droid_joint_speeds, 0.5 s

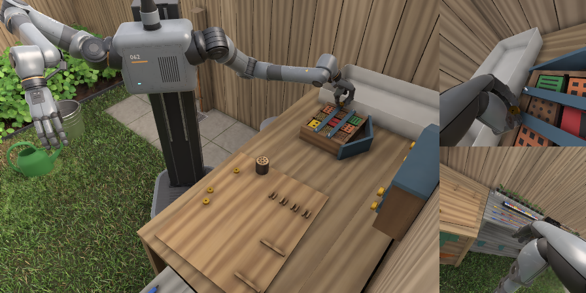R joints 51 126 -34 143 109 -46 28, 451 -260 354, 0 1 -100, 94 34 1, 96, tips 17 -13 122, 29 106 123, 6 107 125, -18 107 121. L joints -37 28 58 101 20 -76 48, 57 775 99, 1 -1 -100, 14 -99 1, 15, tips 17 -31 123, 25 -62 125, 6 -63 124, -13 -41 62. Torso joints 660. Base. Camera 1196 232 946, -73 -1 -68, 3 100 -5

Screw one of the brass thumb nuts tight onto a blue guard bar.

[0.00, -0.01, 0.00, 0.00, -0.01, -0.01, 0.01, 0.00, 0.000, 0.000, 0.000, 0.000, 0.000, 0.000, 0.000, 0.000, 0.000, 0.000, 0.000, 0.000, -0.37, 0.31, 0.21, -0.43, 1.83, 0.34, -2.44, 1.00, 0.000, 0.000, 0.000, 0.000, 0.000, 0.000, 0.000, 0.000, 0.000, 0.000, -0.002, -0.009, 0.000, 0.000, 0.000, 0.000]
